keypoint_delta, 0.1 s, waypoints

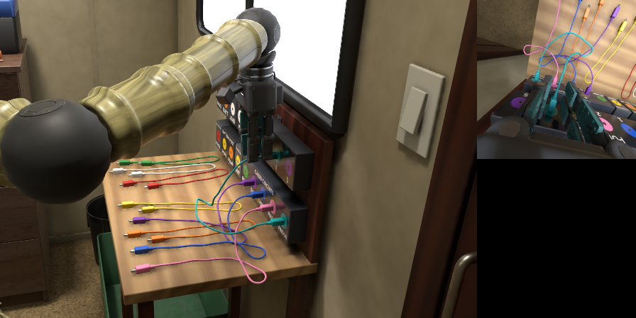R 53 395 943, 6 100 2, -31 0 95, 26. Camera 1366, 2 41 91, 100 -4 0

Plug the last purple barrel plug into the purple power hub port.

R474490495504499503495499500
